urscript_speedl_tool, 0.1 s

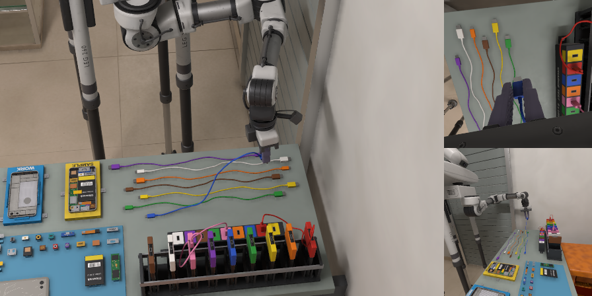R 150 1423 1160, 10 99 -6, 24 -8 -97, 15. Base. Camera 1624, 2 77 64, 100 -3 0

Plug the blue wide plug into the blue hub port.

speedl(in_tool([-0.084, 0.144, 0.035, -0.06, -1.12, 0.18]), a=5)
rq_move(255)
set_base([0.000, 0.000, 0.00])
